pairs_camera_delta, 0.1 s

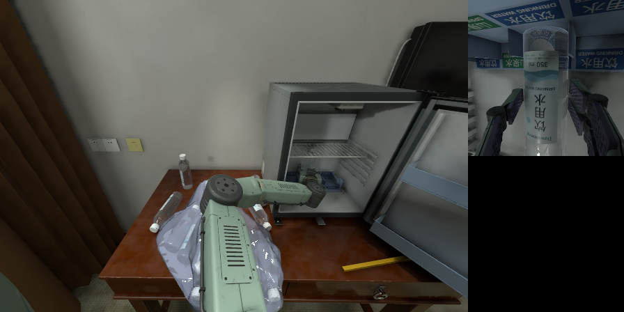R 363 69 816, 32 -29 90, -95 -16 29, 61. Base. Camera 586, 0 -88 -48

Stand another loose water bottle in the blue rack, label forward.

position x=-2 y=+3 z=-5 | base forward=+0 left=+0 turn_left=+0.0
